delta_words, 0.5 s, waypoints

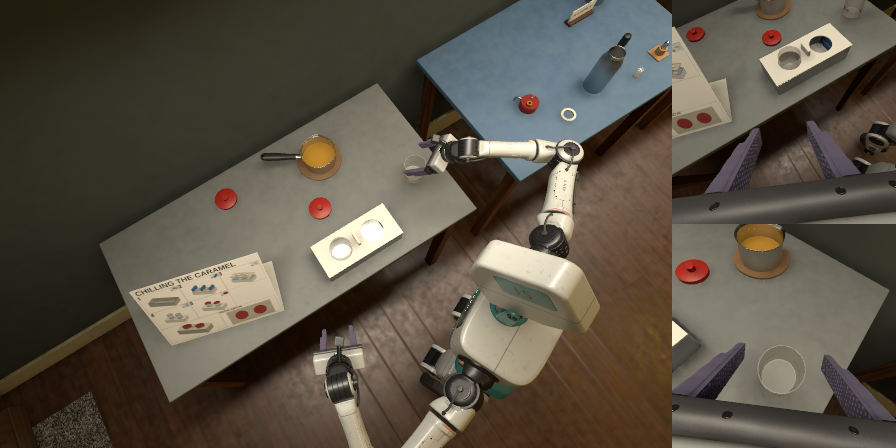R 169 1494 756, -54 79 29, 47 0 88, 112. L -102 1348 131, -8 82 56, 99 0 14, 66. Base. Camera 1630, -8 94 33, 100 8 0

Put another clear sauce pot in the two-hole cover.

R down 49 away 1 cw 1 close 35 L right 0 B500500500
